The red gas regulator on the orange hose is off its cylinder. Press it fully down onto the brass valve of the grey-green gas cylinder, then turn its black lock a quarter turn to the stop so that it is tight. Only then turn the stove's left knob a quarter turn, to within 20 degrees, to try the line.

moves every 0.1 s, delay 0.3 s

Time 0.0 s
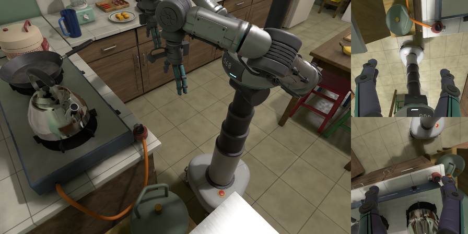C546 R481598446500600500545500410083t500450596i508549597m492549597e511560493 L501587370500600500455500589083t500550596i508451597m492451597e552559356

hold
R500502500 L500502500
R500508500e500508500 L500508500e500508500
R501516500e500517500 L500516500e500517500
R501522500e500521500 L501522500e500521499
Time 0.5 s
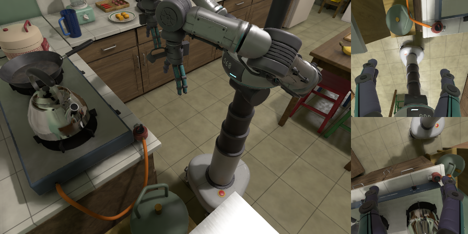C546 R481599446500600500545500411083t500450596i508549597m492549597e510560493 L501587370500600500455500589083t500550596i508451597m492451597e552559356

R500524500e500522501 L501524500e501521498
R500523500e499521500 L500523500e500521499
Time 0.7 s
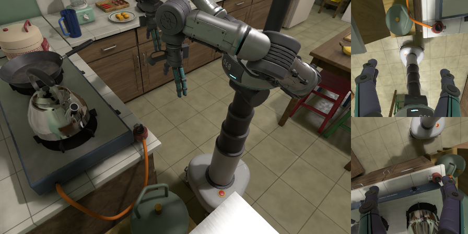C546 R481601446500600500545500411083t500450596i508549597m492549597e510561493 L501590370500600500455500589083t500550596i508451597m492451597e552560356

R500520500e500520500 L500520500e500520500
R500519500e500520500 L500519500e500520500
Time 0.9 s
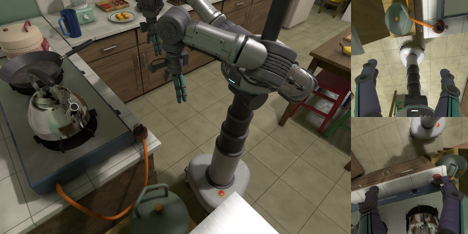C546 R481608446500600500545500411083t500450596i508549597m492549597e510568493 L501596370500600500455500589083t500550596i508451597m492451597e552568355

R500519500e500520500 L501519500e500520500
R500519500e500520500 L501519500e500520500
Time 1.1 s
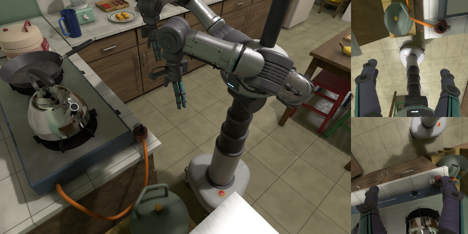C546 R481611446500600500545500411083t500450596i508549597m492549597e510571493 L501600370500600500455500589083t500550596i508451597m492451597e552570355

R501518500e501519500 L500518500e500520501
R501513500e501518499 L500514500e499519503
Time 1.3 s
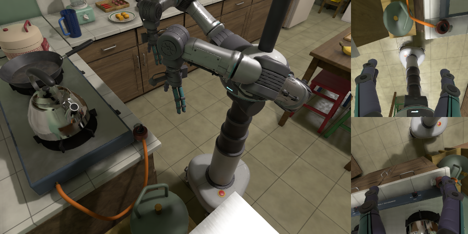C546 R481617446500600500545500411083t500450596i508549597m492549597e510577493 L501605370500600500455500589083t500550596i508451597m492451597e552577355

R500506500
R500501500
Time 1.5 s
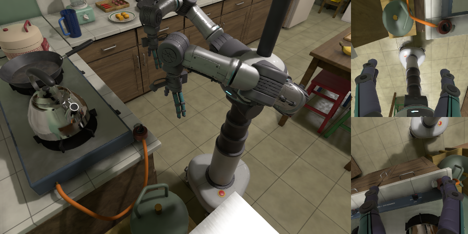C546 R481620446500600500545500411083t500450596i508549597m492549597e510579493 L501609370500600500455500589083t500550596i508451597m492451597e552579355

hold
hold
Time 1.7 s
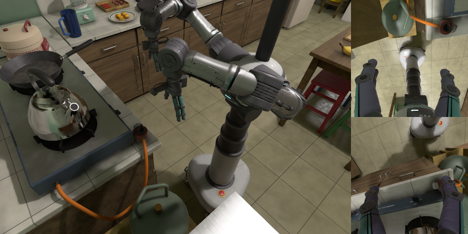C546 R481623446500600500545500410083t500450596i508549597m492549597e510584493 L501611370500600500455500589083t500550596i508451597m492451597e552583356

hold
L498504502500502501500t500499500i500502500m500501500
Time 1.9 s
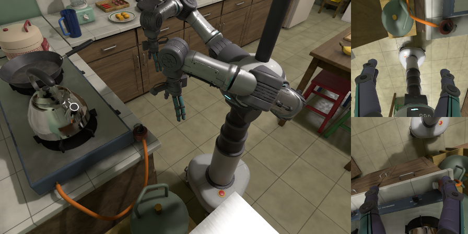C546 R481622446500600500545500411083t500450596i508549597m492549597e511584493 L501611370500600500455500589083t500550596i508451597m492451597e552584356

R500500501 L495509505500504502500t500495500i500505500m500505500
L491517509500508504500i500505500
R499500502 L486524513499511506500t500495500i500505500m500505500
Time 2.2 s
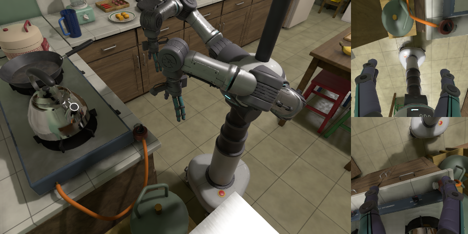C546 R481623446500600500545500411083t500450596i508549597m492549597e510584493 L501611370500600500455500590083t500550596i508451597m492451597e552584356

R499500502 L483530516499513508500t500496500i500504500m500504500
R499500503 L482533517499515508500t500496500i500504500m500504500
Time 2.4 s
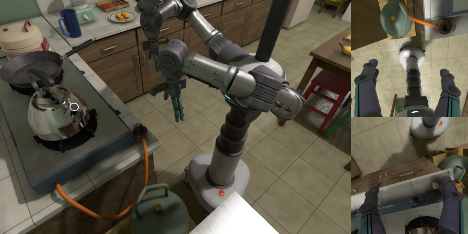C546 R481623446500600500545500411083t500450596i508549597m492549597e510584493 L499614371498600500459499591082t500547596i508454597m492454597e551585356

R499500503 L481533517499516508500t500496501i500503501m500504501
R499500503 L480533518500516509500t500481501i500515501m500515501
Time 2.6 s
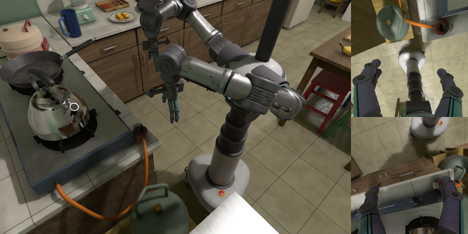C546 R480623447500600500545500411083t500450596i508549597m492549597e511584493 L495620375493600500468498595077t500544596i508457597m492456597e549587356

R499500503 L481534518500516509500t500500499i500500499m500501500
R499500503 L481534517499515508500t500493500i500506500m500506500
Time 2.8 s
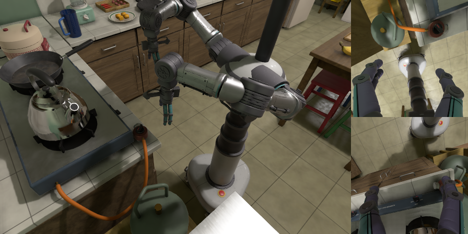C546 R480623447500600500545500411083t500450596i508549597m492549597e511585493 L492626377488599500477497597073t500543596i508459597m492458597e548589356

R499500502 L481534517499515508500t500509499i500493499m500493499
R499500502 L481533517500516509500
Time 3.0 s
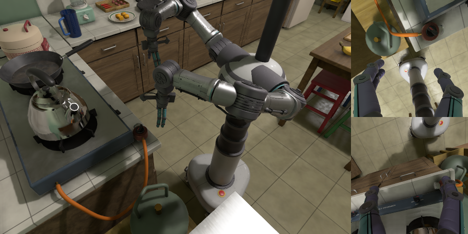C546 R480623448500600500545500411083t500450596i508549597m492549597e511585494 L488633381482598502489496599066t500538597i508462598m492462598e546593356

R499500502 L483530515500515508500t500506499
R499499502 L485527514499512507500
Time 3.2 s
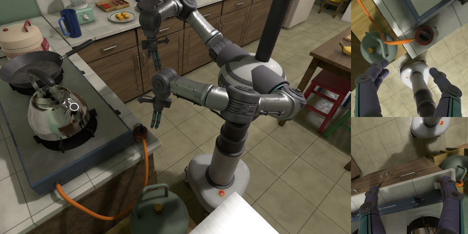C546 R479623448500600500545500411083t500450596i508549597m492549597e511585494 L482643386475597504504497600059t500535597i508465597m492465598e541599359

L489519510499508505500
R500500501 L493511506500505503500
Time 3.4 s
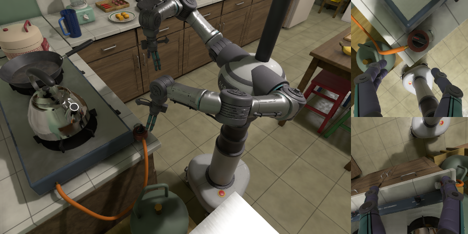C546 R479623449500600500545500411083t500450596i508549597m492549597e511585494 L478650390469595507516498599067t500540597i508461597m492461597e539604360

L497505502500503501500
hold
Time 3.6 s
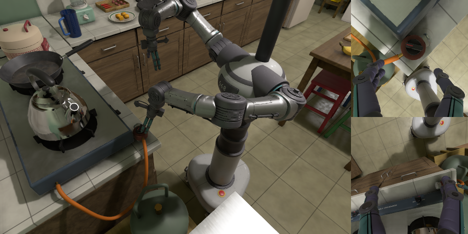C546 R479623449500600500545500411083t500450596i508549597m492549597e511585494 L475654392466594509523499597070t500541596i508460597m492460597e538606361

hold
hold
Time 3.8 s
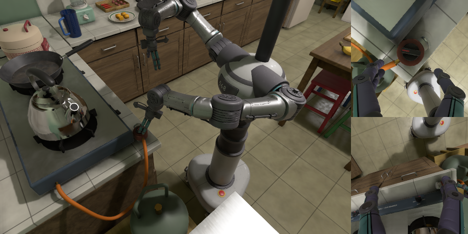C546 R479623449500600500545500411083t500450596i508549597m492549597e511585495 L474657394464593510528500596070t500541596i508460597m492460597e537608363

hold
L498504501
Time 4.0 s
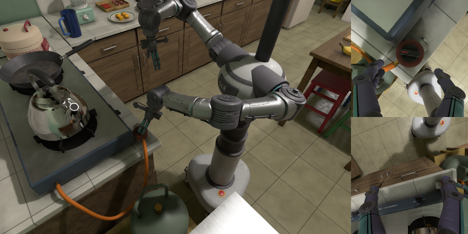C546 R479623449500600500545500411083t500450596i508549597m492549597e511585495 L474657394464593510528500596070t500541596i508460597m492460597e537608363

L496510502
L494518503500500501500
L492523503
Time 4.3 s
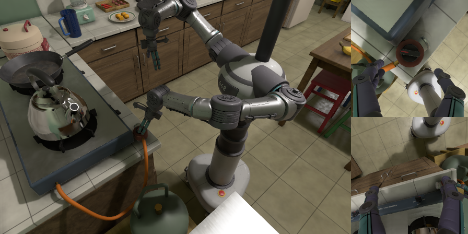C546 R479623449500600500545500411083t500450596i508549597m492549597e511585495 L473658394464593510528500596070t500541596i508460597m492460597e537609363

L491521503
L493518503
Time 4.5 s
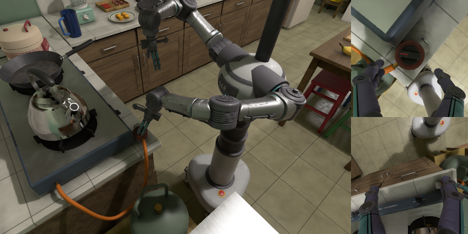C546 R479623449500600500545500411083t500450596i508549597m492549597e511585495 L472660394464593510528500596070t500541596i508460597m492460597e536610364

L495514502
L496510501t500498500i500501500m500501500
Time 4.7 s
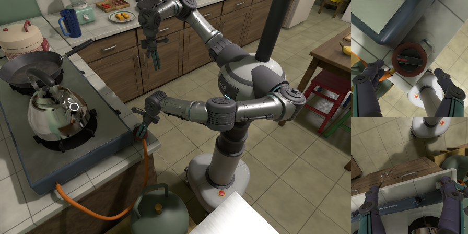C546 R479623449500600500545500411083t500450596i508549597m492549597e511585495 L470667395464593510528500596070t500541596i508460597m492460597e534615367

L497507501t500495500i500504500m500504500
L499504500t500495500
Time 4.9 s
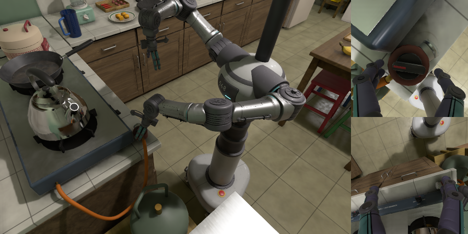C546 R479623449500600500545500411083t500450596i508549597m492549597e511585495 L469670396464593510528500596070t500541596i508460597m492460597e534617368

L500502500i500504500m500504500
Lt500498500i500504500m500504500
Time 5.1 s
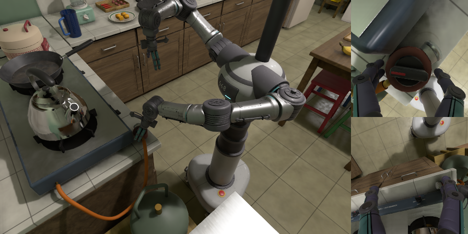C546 R479623449500600500545500411083t500450596i508549597m492549597e511585495 L468672396464593510528500596069t500540596i508460597m492460597e534619370

Li500504500m500504500
Lt500498500i500504500m500504500
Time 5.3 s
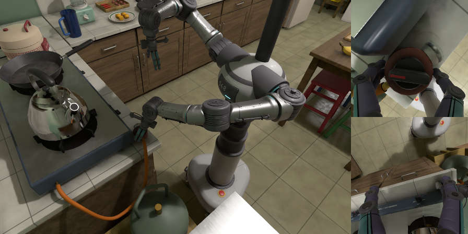C546 R479623449500600500545500411083t500450596i508549597m492549597e511585495 L468672396464593510528500596062t500536596i508463597m492463597e534620371

Lt500497500i500505500m500504500
Lt500497500i500505500m500504500
Lt500501500i500505500m500505500
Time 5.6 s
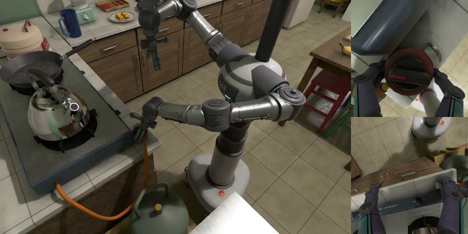C546 R479623449500600500545500411083t500450596i508549597m492549597e511585495 L468672396464593510528500596059t500536596i508466597m492466597e534620371

Li500499500
Lt500490500i500506500m500506500
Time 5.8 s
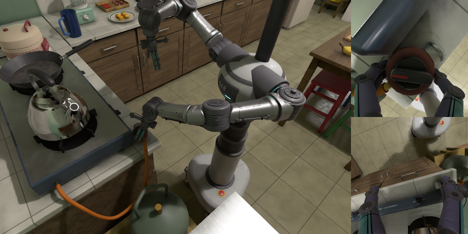C546 R479623449500600500545500411083t500450596i508549597m492549597e511585495 L468672396464593510528500596057t500535596i508468597m492467597e534620371

Lt500471495i500519497m500517498
Lt500458485i500531492m500529493
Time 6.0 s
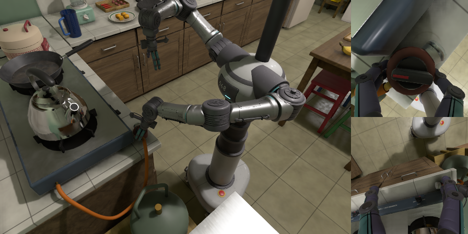C546 R479623449500600500545500411083t500450596i508549597m492549597e511585495 L468672396464593510528500596056t500536596i508469597m492469597e534620371

Lt500457482i500534489m500533490
Lt500458480i500536487m500535488
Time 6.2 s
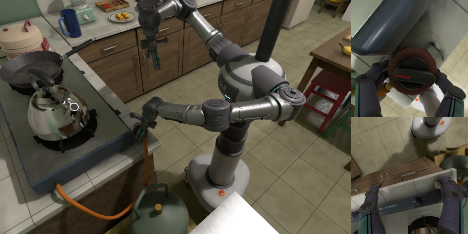C546 R479623449500600500545500411083t500450596i508549597m492549597e511585495 L468672396464593510528500596056t500536596i508469597m492470597e534620371

L501498500t500458481i500537487
L503494500
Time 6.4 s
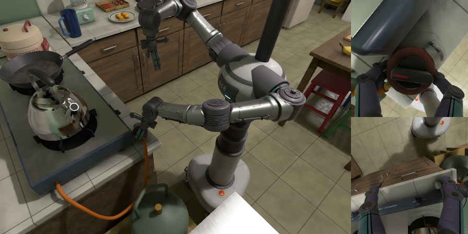C546 R479623449500600500545500411083t500450596i508549597m492549597e511585495 L468672396464593510528500596051t500532596i508469597m492470597e534620371

L506489499500497500500t500459481
L509485498500492500500
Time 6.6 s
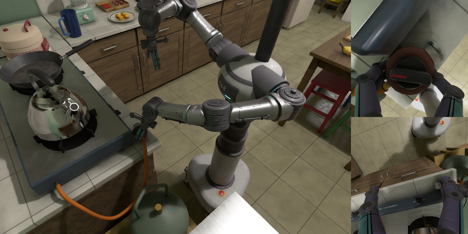C546 R479623449500600500545500411083t500450596i508549597m492549597e511585495 L468672396464593510528500596051t500532596i508469597m492470597e534620371

L512483496500487501500
L514485491499483501500
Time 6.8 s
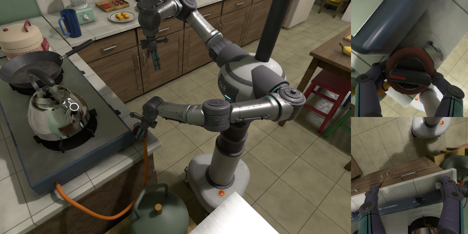C546 R479623449500600500545500411083t500450596i508549597m492549597e511585495 L469671396464593510528500596051t500532596i508469597m492470597e534618369

L516488488499482501500
L517492485500482501500
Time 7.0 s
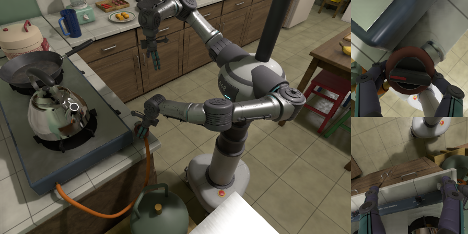C546 R479623449500600500545500411083t500450596i508549597m492549597e511585495 L471668395463592507520500598051t500532595i508469597m492470597e535613366

L517496483500482501500
L514500481499482501500
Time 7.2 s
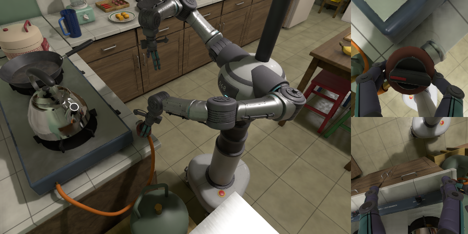C546 R479623449500600500545500411083t500450596i508549597m492549597e511585495 L474665393461592502507501600051t500531595i508469597m492470597e537609363

L511504480499481501500
L508507479499481501500
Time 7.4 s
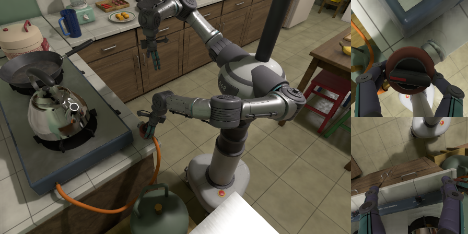C546 R479623449500600500545500411083t500450596i508549597m492549597e511585495 L477664390461592498497501600051t500531595i508469597m492470597e538607362

L505509479499482500500
L502511480499482500500
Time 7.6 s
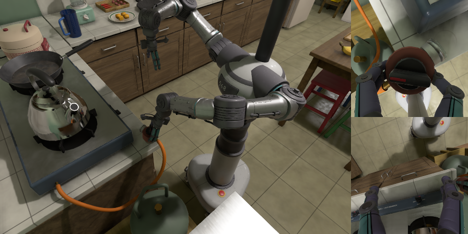C546 R479623449500600500545500411083t500450596i508549597m492549597e511585495 L480664386460592492483501599051t500531595i508469597m492470597e539605359

L500512480499481501500
L499512480499481501500
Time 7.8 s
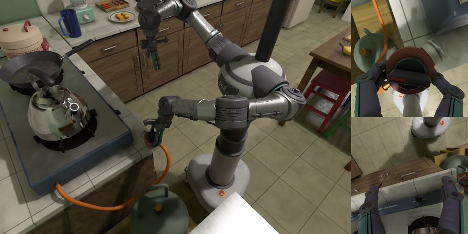C546 R479623449500600500545500411083t500450596i508549597m492549597e511585495 L482666380462591484466502594051t500531595i508469597m492470597e540604358

L499512481499482501500
L498513481499482501500
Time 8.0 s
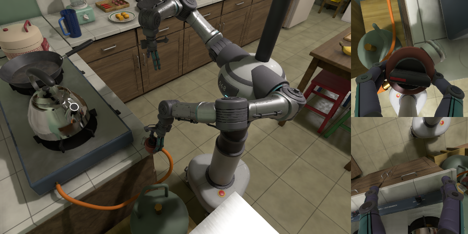C546 R479623449500600500545500411083t500450596i508549597m492549597e511585495 L482668377464591480456502590051t500532595i508469597m492470597e540605358

L497514481500482501500
L497514481500482501500
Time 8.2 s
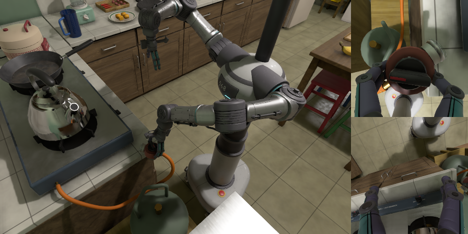C546 R479623449500600500545500411083t500450596i508549597m492549597e511585495 L482671372466591475444502583051t500532595i508469597m492470597e539607358

L497513481499482501500
L497513482499482501500
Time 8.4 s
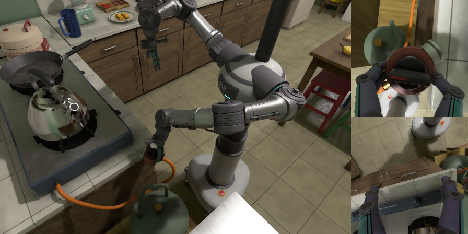C546 R479623449500600500545500411083t500450596i508549597m492549597e511585495 L481675367470590469430502572051t500532595i508469597m492470597e538611359

L497513482499483500500
L497512483499484500500
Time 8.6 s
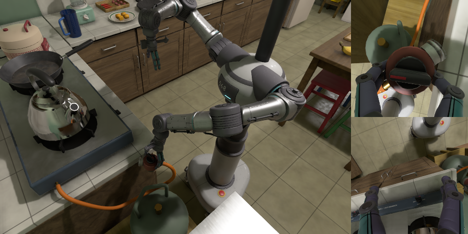C546 R479623449500600500545500411083t500450596i508549597m492549597e511585495 L481678363473590466423501564051t500532595i508469597m492470597e538613359

L497510485499487501500
L498508488500492501500
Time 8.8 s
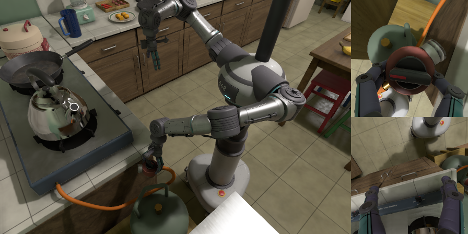C546 R479623449500600500545500411083t500450596i508549597m492549597e511585495 L480681358478589461413501550051t500532595i508469597m492470597e536619361

L499505491500497500500
L500502496
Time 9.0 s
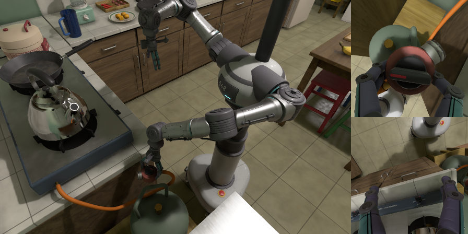C546 R479623449500600500545500411083t500450596i508549597m492549597e511585495 L479684355482589459409501541051t500532595i508469597m492470597e536621362

L500500499
hold
